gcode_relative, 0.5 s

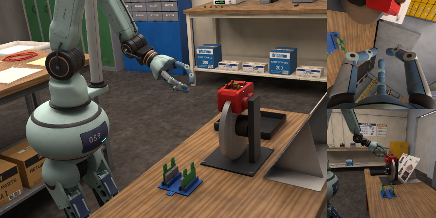R 463 95 331, 86 -3 -51, 48 -30 83, 25, tips 0 -21 147, 18 10 146, -18 10 146. Base. Camera 1156 -986 749, -56 75 -36, 82 56 -10

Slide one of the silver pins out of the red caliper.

G91 G1 X5.1 Y71.6 Z-16.3 A16.4 B-9.6 C-7.6 S24.9
